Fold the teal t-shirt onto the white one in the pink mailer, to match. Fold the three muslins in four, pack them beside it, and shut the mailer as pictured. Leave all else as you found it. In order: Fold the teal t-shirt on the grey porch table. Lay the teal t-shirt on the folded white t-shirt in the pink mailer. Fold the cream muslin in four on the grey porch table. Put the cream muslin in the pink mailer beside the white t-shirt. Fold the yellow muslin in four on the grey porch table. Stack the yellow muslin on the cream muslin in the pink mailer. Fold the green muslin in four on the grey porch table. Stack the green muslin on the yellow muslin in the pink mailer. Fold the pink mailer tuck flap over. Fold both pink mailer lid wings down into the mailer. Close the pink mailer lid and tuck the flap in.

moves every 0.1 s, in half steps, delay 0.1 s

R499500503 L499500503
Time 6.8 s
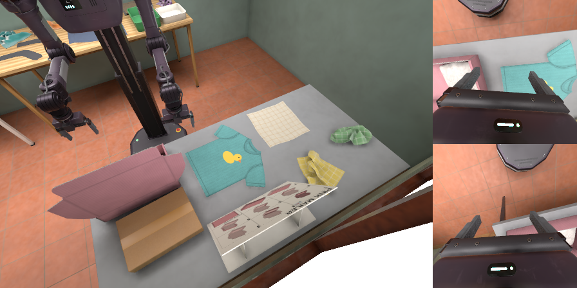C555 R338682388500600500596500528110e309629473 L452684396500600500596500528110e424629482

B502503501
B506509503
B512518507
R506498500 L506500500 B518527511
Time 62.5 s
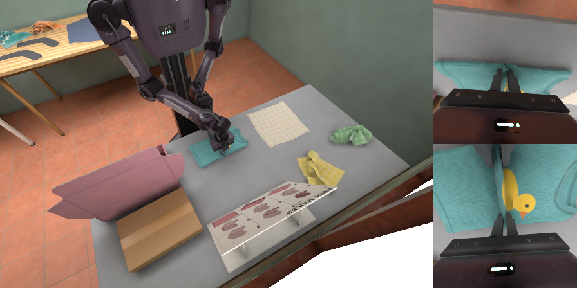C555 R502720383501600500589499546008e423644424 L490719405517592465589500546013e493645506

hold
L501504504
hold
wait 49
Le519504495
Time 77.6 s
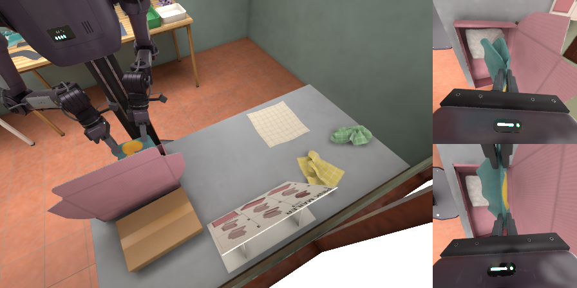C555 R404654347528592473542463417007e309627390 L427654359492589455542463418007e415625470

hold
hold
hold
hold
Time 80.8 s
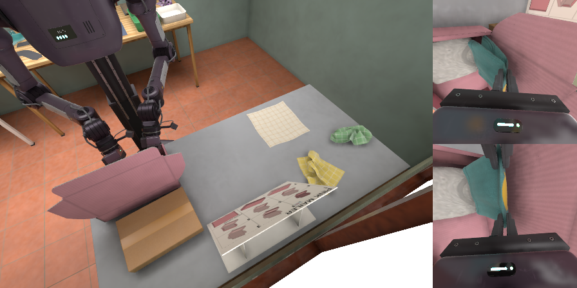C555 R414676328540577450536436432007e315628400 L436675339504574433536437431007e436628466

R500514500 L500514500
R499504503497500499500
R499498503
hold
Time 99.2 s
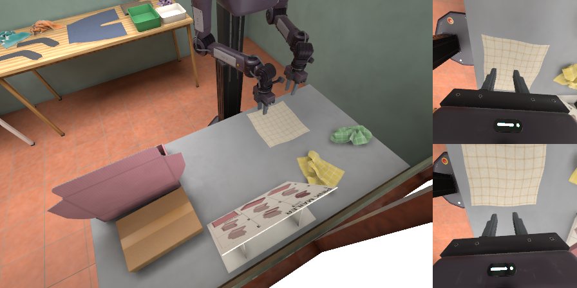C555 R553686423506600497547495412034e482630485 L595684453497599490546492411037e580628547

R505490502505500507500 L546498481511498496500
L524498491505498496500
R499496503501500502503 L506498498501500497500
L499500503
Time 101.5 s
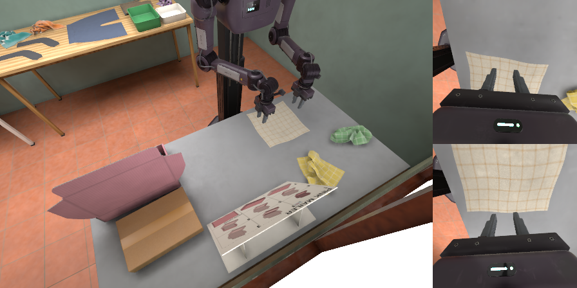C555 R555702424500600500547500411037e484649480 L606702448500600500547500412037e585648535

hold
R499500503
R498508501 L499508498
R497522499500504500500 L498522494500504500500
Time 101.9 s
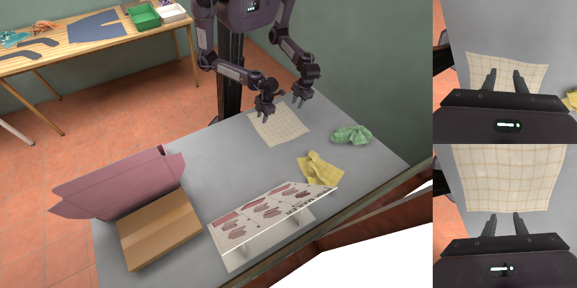C555 R555702424500600500547500411037e484648480 L606702448500600500547500412037e585648535

R496534495500506500500 L497534492500506500500
R497540492499506498500 L497542491500506500500
R498542494497506499500 L497542491500506500500
R497538499498504501500 L497538492500506500500
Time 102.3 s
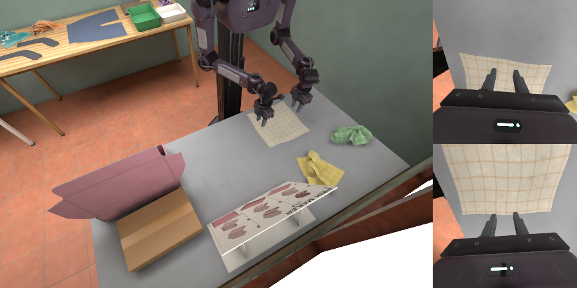C555 R554709422500600500543500410037e486648481 L606709446500600500544500410037e587648534

R497532499500502500500 L499532496
R498528501 L498528501
R499524503 L499522503
R500520500 L499520503
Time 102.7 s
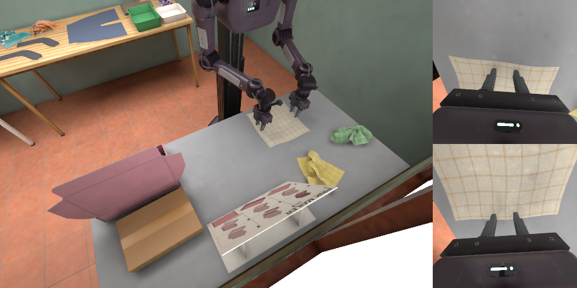C555 R554717422500600500541500409037e487648481 L606717445500600501541501409037e589648532

R500516500 L500516500
R500512500 L500512500
R498506501 L498506501
R499504503500500500497 L499504503500500500497
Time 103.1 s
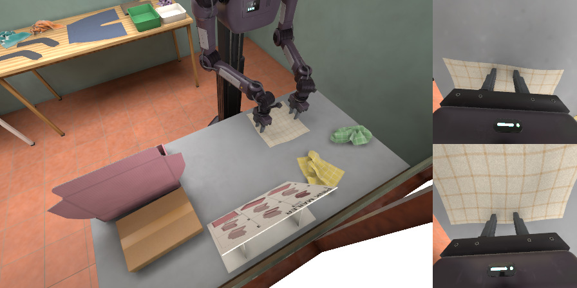C555 R554721422500600500542500409037e488648481 L606720445500600500541500409037e590648531

R499504503500500500496 L499504503
R498504501500500500509
L499504503500500500509
hold
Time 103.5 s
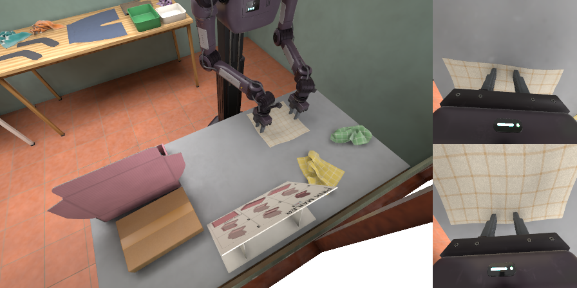C555 R554721422500600500542500409033e488648481 L606720445500600500541500409037e591648531

hold
hold
hold
hold
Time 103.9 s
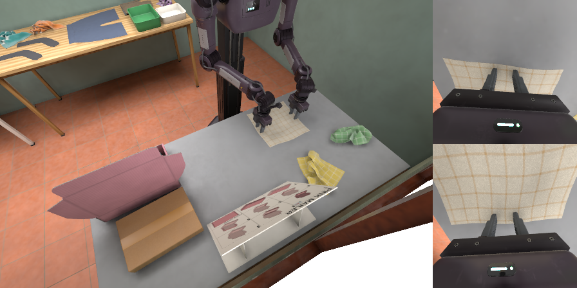C555 R554721422500600500542500409036e488648481 L606720445500600500541500409034e591648531

hold
hold
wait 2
R497504503500500500490 L499504503501500502490
L499504503501500502490
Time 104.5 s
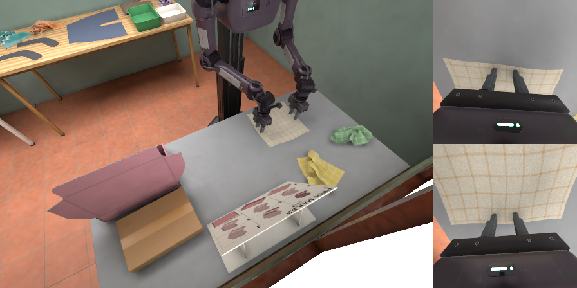C555 R554721422500600500542500409036e488648481 L606720445500600500541500409036e591648531

L497504503500500500490
hold
L499504504500500500497
R499502503500500500497
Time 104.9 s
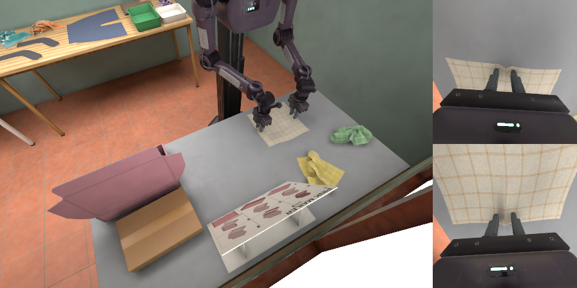C555 R554721422500600500542500409026e488648481 L606720445500600500541500409026e590648531

hold
hold
hold
hold
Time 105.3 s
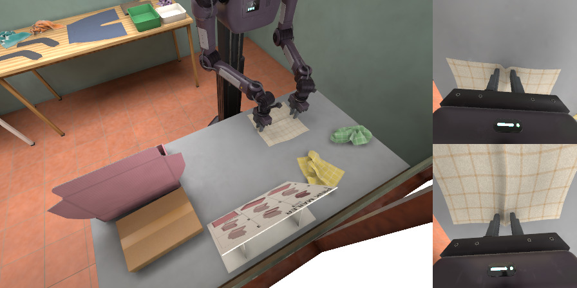C555 R554721422500600500542500409023e488648481 L606720445500600500541500409023e590648532

R498504501500502500490 L499504503502500499490
hold
R498502501500500500497 L499504504500500500497
hold
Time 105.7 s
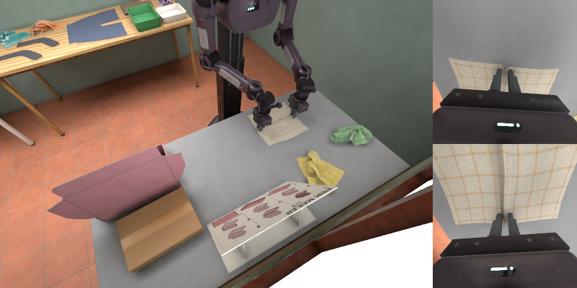C555 R554721422500600500541500409010e488648481 L606720444500600500541500409011e591648531

hold
hold
R497502503500500500495 L499504504500500500495
R497502503500500500495 L499504504500500500495
L499504504502500499495
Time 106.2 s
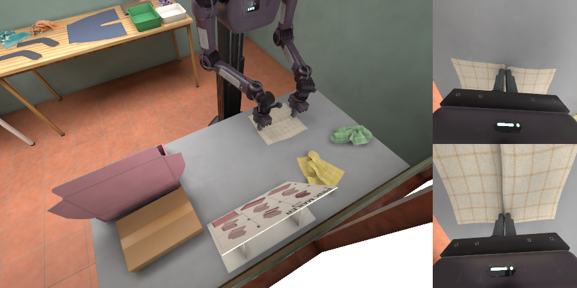C555 R554721422500600500541500409002e488648481 L606720445500600500541499409002e590648532

R498502501
hold
hold
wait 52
R498496501 L499498503
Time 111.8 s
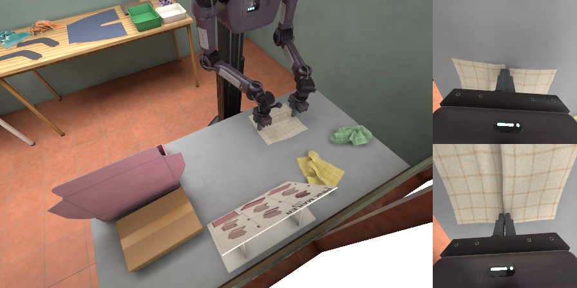C555 R554721422500600500541500409002e488648481 L606720445500600500541500409000e591648531

R498490501 L501492502
R500484500 L500484500
R500480500 L498478501
R499478498 L498478501
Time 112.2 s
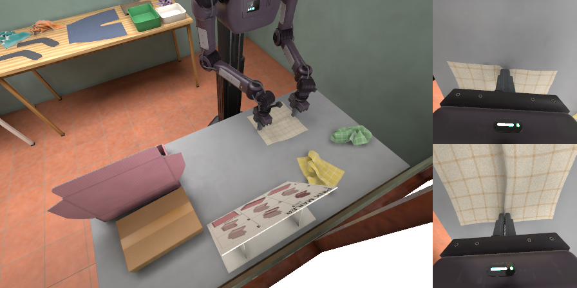C555 R554719422500600500541500409002e488648481 L606719445500600500541500409000e590648532

R499480498 L500480500
R500484500 L502484499
R500488500 L500488500
R500494500
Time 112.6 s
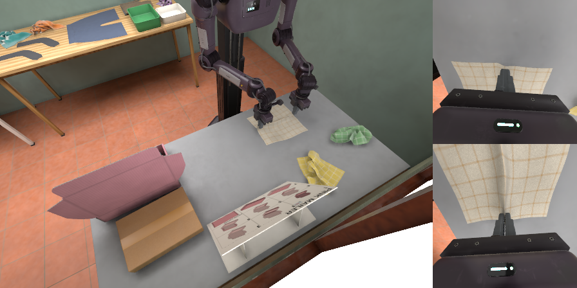C555 R554714421500600500541500409002e487648481 L606715444500600500541500409000e589648532

hold
hold
L493500498498500501513
L488502496498500501527
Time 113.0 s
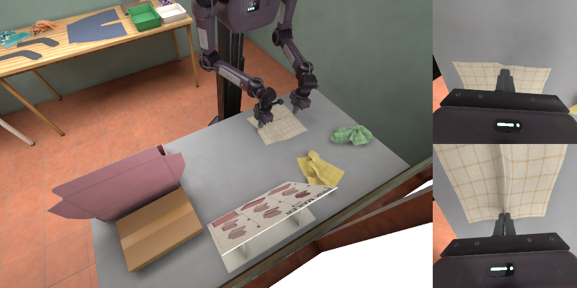C555 R554714421500600500541500409002e487648480 L606714444500600500541500409000e589648532

L483504495500500500500
L483506495500500500540
L486506497
L489508498
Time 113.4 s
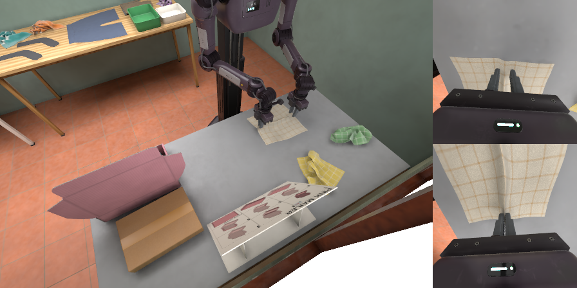C555 R554714421500600500541500409002e487648480 L602715443500600500541500409029e589648531

L494510500
L496514501
L498516501
L498518501
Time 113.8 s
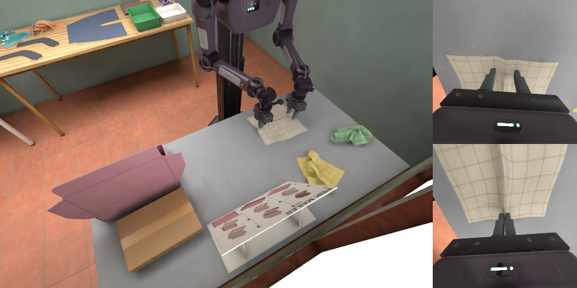C555 R554714421500600500541500409002e487648480 L601718442500600500541500409040e590648531

L498516501
L498512501
hold
L499504503
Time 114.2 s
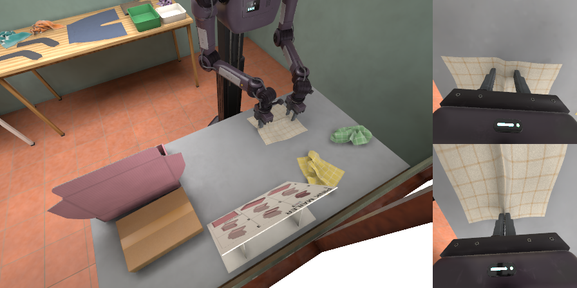C555 R554714421500600500541500409002e487648480 L601720442500600500541500409040e590648530

hold
hold
hold
L499504503500500500494
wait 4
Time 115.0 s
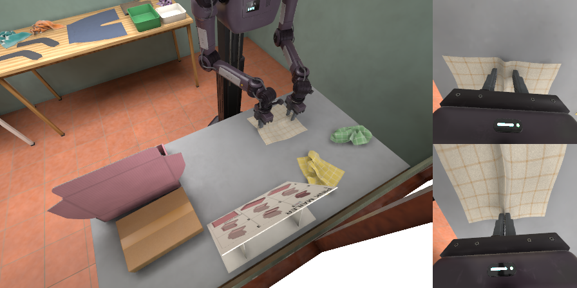C555 R554714421500600500541500409002e487648480 L601720442500600500541500409034e591648530

hold
L501504502500500500496
L501504504
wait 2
L501504504500500500495
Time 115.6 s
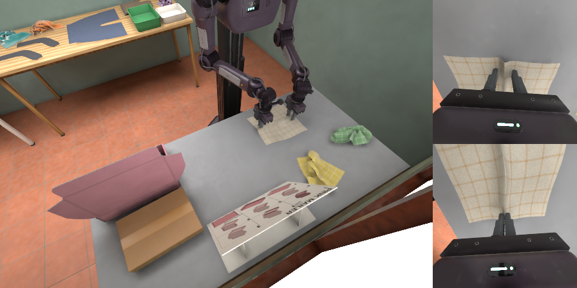C555 R554714421500600500541500409002e487648480 L601720442500600500541500409030e591648530

hold
L501504504500500500496
hold
L501504504500500500495
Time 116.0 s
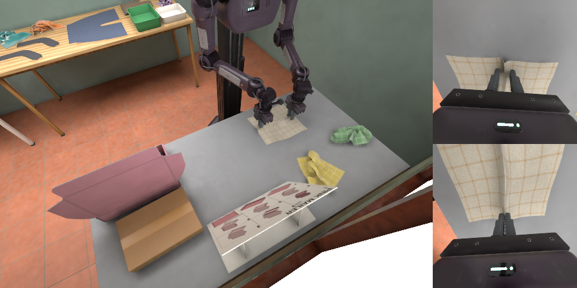C555 R554714421500600500541500409002e487648480 L601720442500600500541500409021e591648530

hold
L501504504500500500496
hold
L502504506500500500496
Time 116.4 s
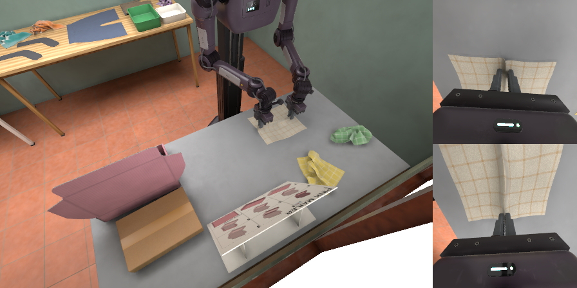C555 R554714421500600500541500409002e487648480 L601720442500600500541500409013e591648530

hold
hold
L501504504502500499497
hold
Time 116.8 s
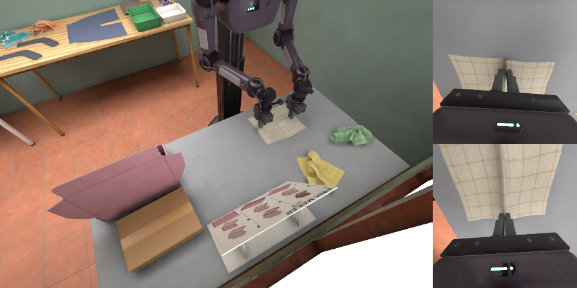C555 R554714421500600500541500409002e487648480 L602720442500600499541500409008e590648530

L501504504500498500505
L501504504500498500495
hold
L502504506
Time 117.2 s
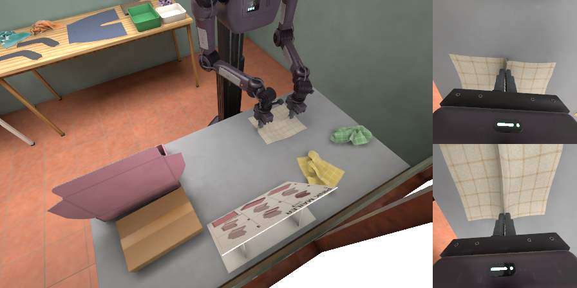C555 R554714421500600500541500409002e487648480 L602720442500600500542500409004e591648530

hold
hold
hold
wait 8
R502490499 L503490503500500500500
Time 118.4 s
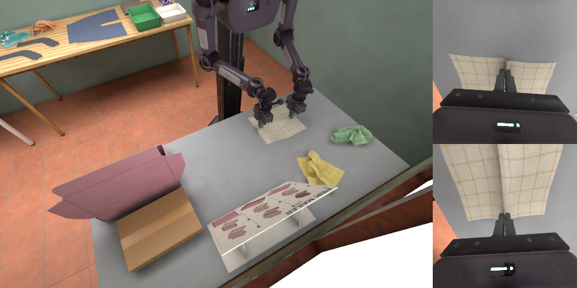C555 R554714421500600500541500409002e487648480 L602720443500600500542500409002e591648530

R503480497497500499500 L505474502
R504474494496498499500 L506458498497500499500
R506470494496498499500 L506452498495498498500
R507468491495498498500 L507452495495498498500
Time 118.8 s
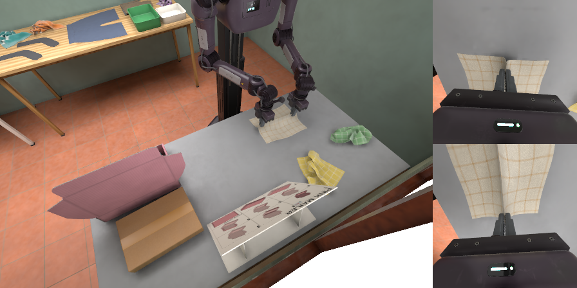C555 R556710420501600498542498409002e487648479 L603714442500600498542498409002e589648531

R509468490494498496500 L508452493495498498500
R509466488492498496500 L511454490494498496500
R512462485490498497500 L512454487492498495500
R514460480490498495500 L513452484487498494500
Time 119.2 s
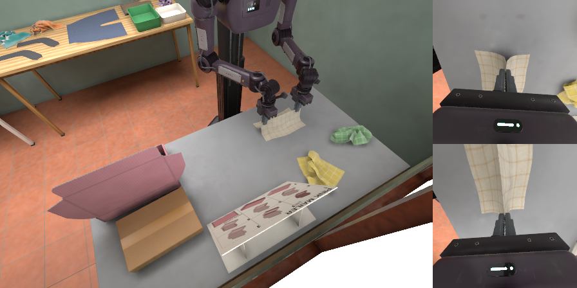C555 R558702417503600493543492410002e486648477 L605704440503600494543493410002e589648532

R515458477487498494500 L515452484486496492500
R515460477485496493500 L517456481486496492500
R513464478486498492500 L515460482487498494500
R510470481490498495500 L512468485488498496500
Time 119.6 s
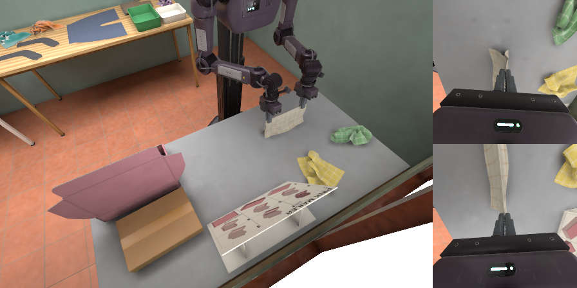C555 R561693412509598483545481413002e484648474 L609693436508598484544482412002e591648533

R506476487490498497500 L510476488490498495500
R502488495 L507488495
hold
R498500501
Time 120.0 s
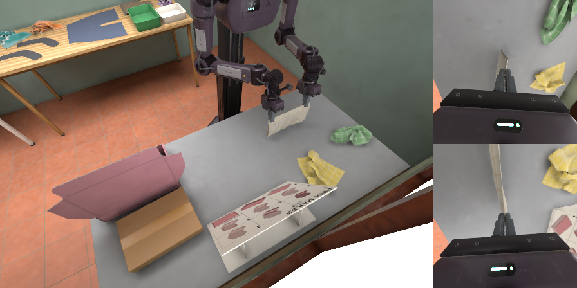C555 R563689410511597478545476414002e483648471 L611689434511597478545476414002e593648534

hold
R498500501500500500500
hold
hold
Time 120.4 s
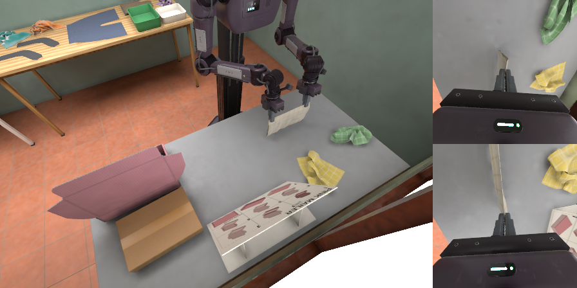C555 R563689409511597478545476414002e483648471 L611689434511597478545476414002e593648534

hold
hold
hold
hold
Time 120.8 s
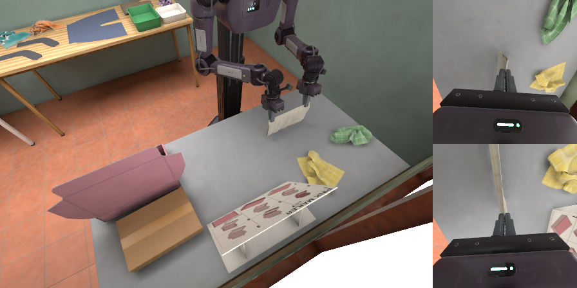C555 R563689409511597478545476414002e483648471 L611689434511597478545476414002e593648534

hold
hold
hold
hold
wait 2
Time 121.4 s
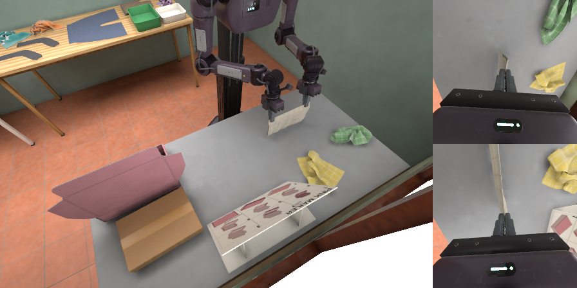C555 R563689409511597478545476414002e483648471 L611689434511597478545476414002e593648534

hold
R494514506495500498500 L496514508495500498500
R491528512490500495500 L494526513492500495500
R488530519490500495500 L492528520489500493500
R487526522490500495500 L491526522489500493500e537488548
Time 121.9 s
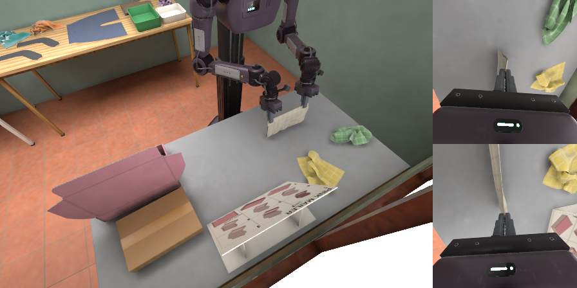C555 R562693411514596474544471415002e480648472 L610693435513596474544471415002e596648538

R486524526490500495500 L488524526490500495500e538486546
R482522528490500495500e445488490 L485520529490500495500e548482544
R483520530490500495500e446486486 L486520531490500495500e551478541
R483520530490500495500e454484485 L486520531490500495500e553474534
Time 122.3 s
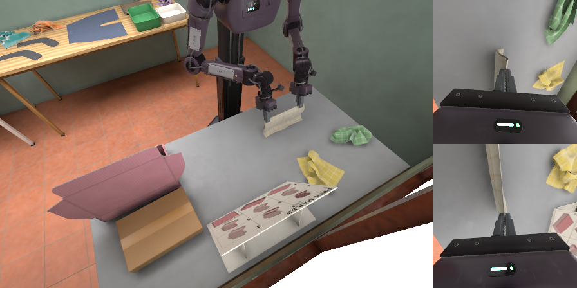C555 R560698416517593467543462418002e469646472 L607697440517593467543463418002e605644547

R484522527490502495500 L488522530492500495500e552474526
R485522524490500495500 L489524528492500495500e547476517
R487524522492500495500 L487524524492500495500
R487526522492500496500 L489526523492500495500
